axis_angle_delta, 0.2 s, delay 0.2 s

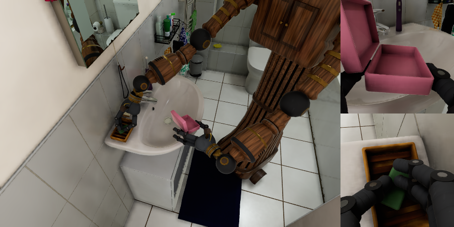R 835 -234 35, 63 14 -76, 48 -84 24, 1, tips 0 -16 144, 23 4 146, 0 3 146, -23 19 146. L 590 -24 74, -3 -100 -7, -100 3 -8, 60, tips 0 41 145, 23 -78 145, 0 -36 146, -23 -78 145. Camera 969 405 818, -36 -55 -75, -82 57 -3

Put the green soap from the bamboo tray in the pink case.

right position: 0.0 0.1 1.0; rotation: -0.12 -0.12 0.99 0.4; gripper: 0.0; thumb: 0.0 0.0 0.0; index: 0.0 -0.1 0.0; middle: 0.0 -0.1 0.0; ring: 0.0 -0.3 0.0
left position: -0.1 0.0 0.0; rotation: -0.56 0.12 -0.82 0.1; gripper: 4.5; thumb: 0.0 -2.1 -0.4; index: 0.0 0.0 0.0; middle: 0.0 3.1 -0.9; ring: 0.0 0.0 0.0
